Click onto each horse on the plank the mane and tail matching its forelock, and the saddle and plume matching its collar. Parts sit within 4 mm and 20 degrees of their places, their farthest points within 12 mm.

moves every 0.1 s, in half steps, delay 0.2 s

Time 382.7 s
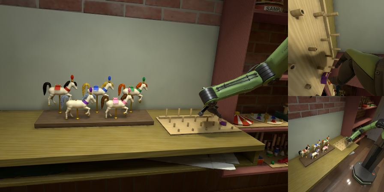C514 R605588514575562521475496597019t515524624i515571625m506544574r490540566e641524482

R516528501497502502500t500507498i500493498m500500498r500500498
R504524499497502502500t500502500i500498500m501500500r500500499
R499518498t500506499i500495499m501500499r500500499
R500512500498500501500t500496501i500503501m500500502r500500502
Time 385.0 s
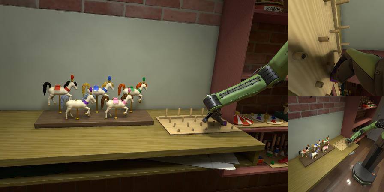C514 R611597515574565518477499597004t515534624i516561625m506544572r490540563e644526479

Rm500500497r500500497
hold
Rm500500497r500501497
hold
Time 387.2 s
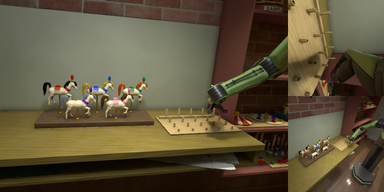C514 R608580514571563533466489593004t515534624i516561625m507545562r490543555e647517487

R447502474488478528500
R445502476488476528500
R445502476487478529500
R444502477486478528500
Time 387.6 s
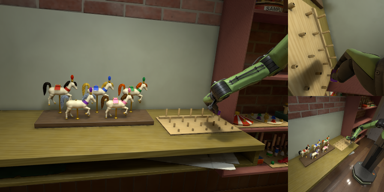C514 R597581509552577538454488588004t515534624i516561625m507545562r490543555e647514489

R445504476486478528500
R444506477483480527500
R442508475481482529500
R447512472478484528500
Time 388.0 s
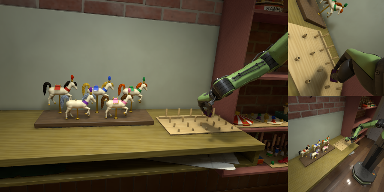C514 R584581505529589536443486581004t515534624i516561625m507545562r490543555e647509492

R455514466476486528500
R462512461474490526500
R465504459474492526500
R467500458472492526500
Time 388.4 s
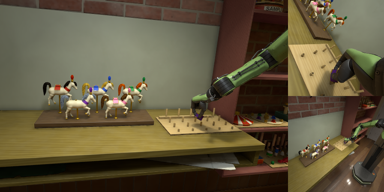C514 R573584499509596526437485576004t515534624i516561625m507545562r490543555e647507493

R468500456470494524500
R468502456469494522500
R467504458469494522500
R465506459468494521500
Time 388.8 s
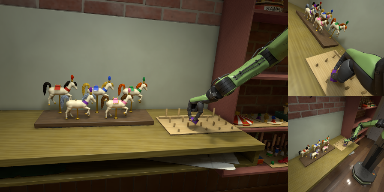C514 R564585489488599504435489575004t515534624i516561625m507545562r490543555e647505494

R465510459468494521500
R465514459468494521500
R465518459469494522500
R465518459471496521500
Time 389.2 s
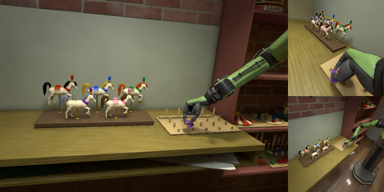C514 R557586479473595481433495574004t515534624i516561625m507545562r490543555e648508493

R469516461473498520500
R475512469477498516500
R482510479484500512500
R490506490490500507500
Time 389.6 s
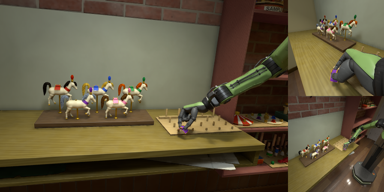C514 R549589469461583461431501572004t515534624i516561625m507545562r490543555e650517486

hold
hold
hold
hold
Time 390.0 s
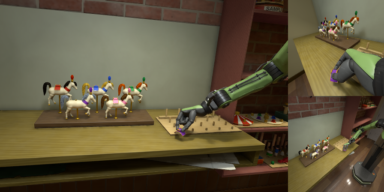C514 R547591466456577454430502572004t515534624i516561625m507545562r490543555e650521483

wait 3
R501508502
R500516500
R500524500
R499528498501500502500
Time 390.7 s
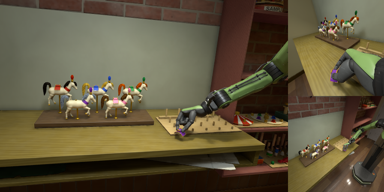C514 R547592467456577455430502572004t515534624i516561625m507545562r490543555e650521483

R499524498
R500518500
R500510500
R500504500
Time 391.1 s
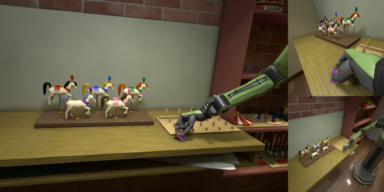C514 R547597466455577455430502572004t515534624i516561625m507545562r490543555e650526479

hold
hold
Rt500508498i501494499
Rt500503499i500498499
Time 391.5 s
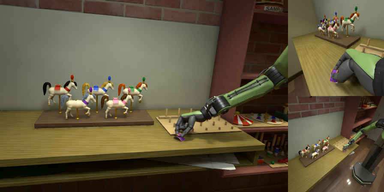C514 R547597467455577455430501572004t515534624i516560625m507545562r490543555e650526478

Rt500499500i500501500
Rt501498500i500502500
Rt500497500i500503500
Rt500496500i500504500
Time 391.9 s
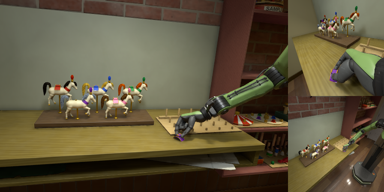C514 R547598467455577455430501572006t515533624i516562625m507545562r490543555e650526478

Rt500491500i500507500m500499505r500498505
Rm500499506r500497506
Ri499504500m500500506r500497507
Rt500498500m500500506r500500506
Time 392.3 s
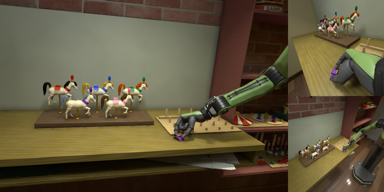C514 R547598467455577455430501572015t515526624i516568625m507544565r490541558e650526478

R500496500m500500505
R504482505497500500500m500500502
R509464509496502498500m499500502r500500501
R511450512496502495500
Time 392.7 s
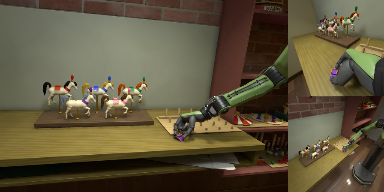C514 R547597467455577455430501572019t515523624i515570625m507544572r490540565e650526478

R513446511498500494500
R510454510501498494500m500500501
R508466507502498493500
R504480502502498496500
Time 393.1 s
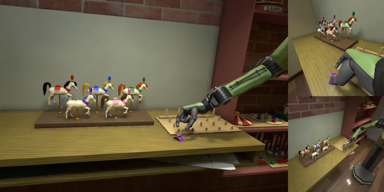C514 R549587469458578454431505572020t515523624i515570625m506544573r490540566e650516487

R503490500
hold
R500498500
hold
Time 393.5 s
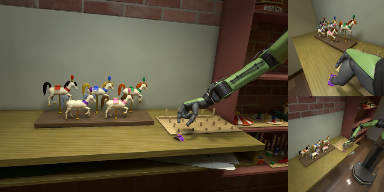C514 R550583470460579454430506571020t515523624i515570625m506543574r490540566e648508493

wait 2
B498500505
B491500518
B483499538
R503498498 B476499554
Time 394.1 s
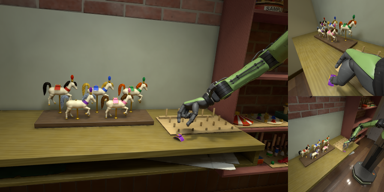C514 R550583470460579454430506571020t515523624i515570625m506543574r490540566e648508493

B473499560
R501498497 B473499556
B479499547
R498500501 B487500529
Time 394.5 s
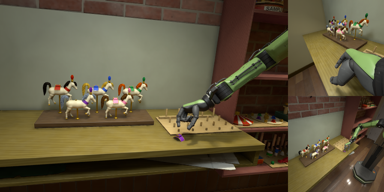C514 R548583458465579450423506563020t515523624i515570625m506543574r490540566e642508492

hold
R498502501
hold
R501500502
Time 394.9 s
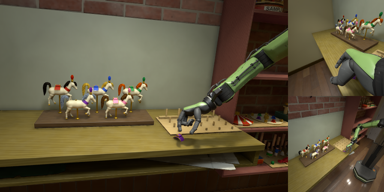C514 R547583445471579446416506553020t515523624i515570625m506543574r490540566e637508490

hold
hold
hold
hold
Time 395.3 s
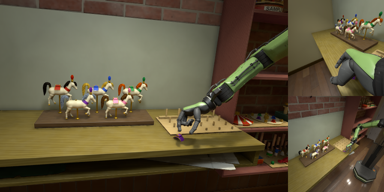C514 R547583446471579446416506554020t515523624i515570625m506543574r490540566e637508491

R500500504508500499500t500495500i500506500
R500500511516500497500
R498498516525502498500
R496500521531506496500t500498500
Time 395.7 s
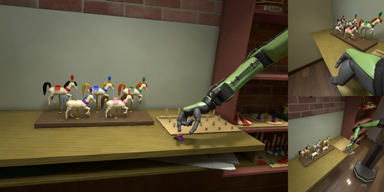C514 R547583447472580448416505554021t515522624i515572625m506544574r490540566e637507491

R497500523533508495500
R498500525532510493500
R497502528533514490500
R495502528532516489500
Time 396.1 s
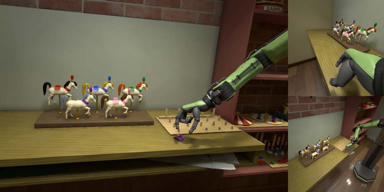C514 R547584451473590466418496557027t515518624i515576625m506544574r490540566e637509490

R495502528529516486500
R495502528526518485500
R495502528523518484500
R494502527521516482500
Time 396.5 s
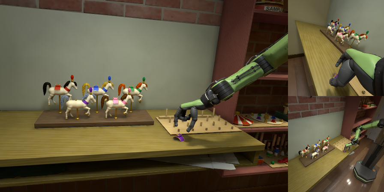C514 R546584458478597490424489564028t515518624i515576625m506544574r490540566e636516485

R495500519515512485500
R497500512509508490500
R499498507505504496500
R501500506503502497500
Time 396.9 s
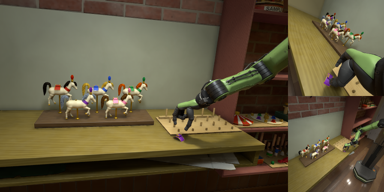C514 R546585464489599506430488570028t515518624i515576625m506544574r490540566e632523479

R500500504
R499500503502502499500
hold
hold
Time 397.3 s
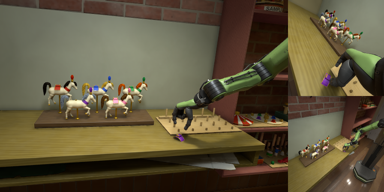C514 R546585466493599509431488572028t515518624i515576625m506544574r490540566e631524477

R499498498500500500500
hold
R500502500t500505500i500497500
R501520502497502499500i500496500
R502538504495502498500t500505500i500496500
R502548504494500496500t500504500i500496500
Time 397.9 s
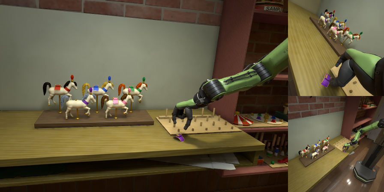C514 R545585466493599509431488572027t515518624i515576625m506544574r490540566e631524477

R501550502494500496500t500504500i500496500
R498538501497500497500t500504500i500496500
R498524501497500499500t500504500i500496500
Rt500504500i500496500
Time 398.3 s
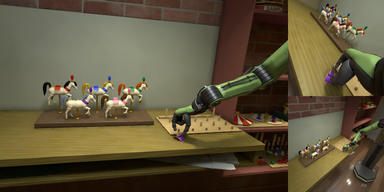C514 R546594466496600505432493573018t515524624i515571625m506544574r490540566e632528473

Rt500504500i500496500
Rt500504500i500496500
R502500499t500504500i500496500
Rt500504500i500496500
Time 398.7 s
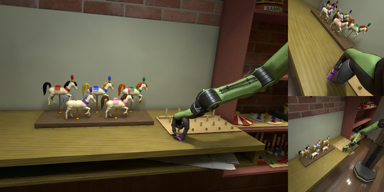C514 R545597466496600504432495573011t515529624i515567625m506544574r490540566e632529472

Rt500504500i500496500
Rt499504500i500496500
R500500500t500505500i499500500
Rt500503499i500497499
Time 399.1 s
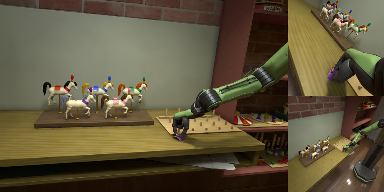C514 R546597466496600504432495573005t515534625i515563626m506544574r490540566e632529472

R500498500t500507498i501492498m500500499r500500499
R500490500t501510496i502487496m500500497r500500497
R500482500503500501500t501512496i502487496
R500472500503500503500t501513496i502487496m500500497r500500497
R499462498505500502500m500500497r500500497
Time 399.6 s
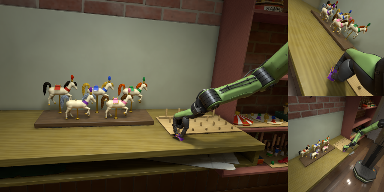C514 R546597466496600504432494573003t515535625i515561625m506544573r490540564e632529472

R496440491508502503500m500500497
R491424484510504502500m500500497r500500497
R480414474510506502500
R472412464506508499500m500500497r500501497
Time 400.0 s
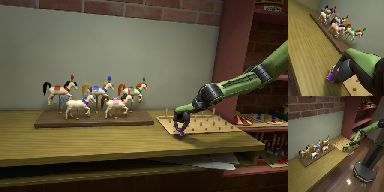C514 R545588466494600508432490573003t515535625i515561625m506544569r490540561e631526475

R468412459504510498500
R471418462502508499500
R477436473500506500500m500500497r500501499
R486456482500504500500
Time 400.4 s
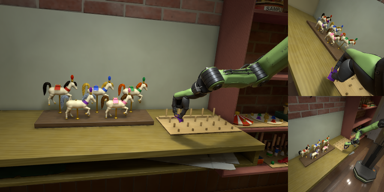C514 R540570459494599513437486576003t515535625i515561625m506544566r490541557e623525473

R493478490
R498492496500502500500m500501499r499501499
hold
hold
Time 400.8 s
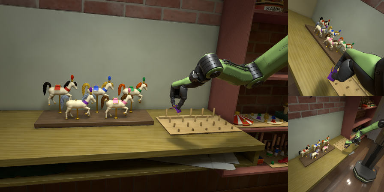C514 R537560455495599513439486578003t515535625i515561625m506544563r490542557e617526469

B501500500
B505500498
B512500495
B520500490
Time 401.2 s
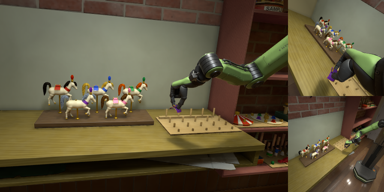C514 R537560455495599513440486579003t515535625i515561625m506545563r489543556e617526469

B528499484
B536499479
B543499477
B550499476
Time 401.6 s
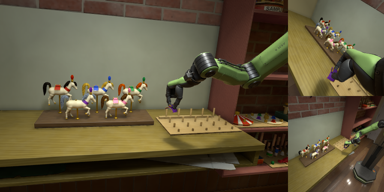C514 R531560454495599513441486579003t515535625i515561625m506545563r489543556e611526467

R497502499 B556498473
B561498471
B565497470
B569497469
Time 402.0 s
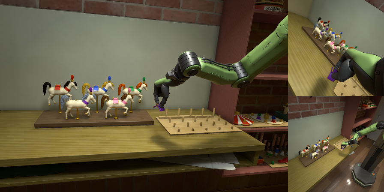C514 R517560456496599514446486583003t515535625i515561625m506545563r489543556e598526464

B571497469
B573497470
B574497469
B574497469
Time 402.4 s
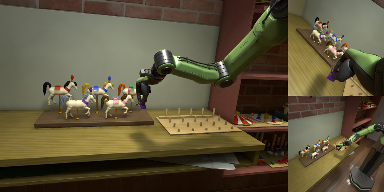C514 R500560459497599514453486587003t515535625i515561625m506545563r489543556e579526460

B573497471
B571497472
B568498473
B564498475
